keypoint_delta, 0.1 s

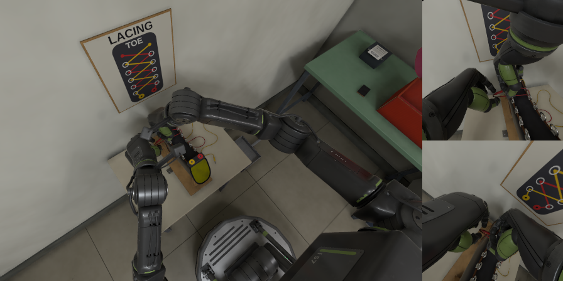R -90 614 287, 6 97 -22, -72 19 67, 0, tips 17 38 106, 19 51 107, 6 43 68, -10 41 60, -22 41 54. L -111 609 262, 20 86 47, 73 18 -66, 5, tips 15 -32 125, 16 -61 125, 6 -44 74, -10 -40 66, -21 -39 59. Base. Camera 800, 10 90 42, 99 -11 0

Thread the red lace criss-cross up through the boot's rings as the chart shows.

R500500500t500502499i501497498m500500500l500500500 L496502495518488511511486516t500500500i500500500m500500500r500500500l500500500
